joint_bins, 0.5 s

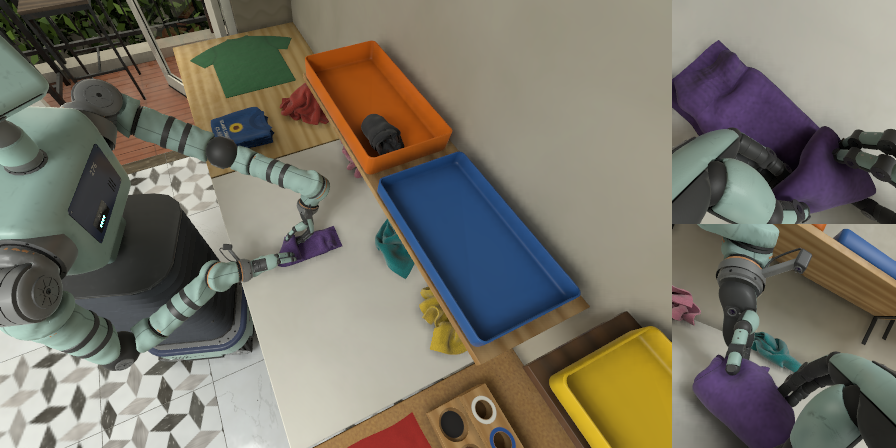R joints 6 12 -31 110 -9 -43 68, 473 -54 808, 47 40 -78, 87 -9 48, 52, tips 13 7 104, 18 72 105, 3 72 105. L joints 64 7 -28 42 99 -119 84, 499 2 817, -80 -36 -47, -53 6 85, 11, tips 12 -27 105, 18 -51 105, 4 -51 106. Torso joints 244. Base. Camera 586 -464 1696, 6 50 -86, 100 -10 1

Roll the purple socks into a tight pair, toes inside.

132 129 129 124 134 126 128 46 129 145 126 128 114 127 128 118 127 128 128 128 128 128 128 128 22 128 128 128 128 128 128 128 128 128 128 128 128 128
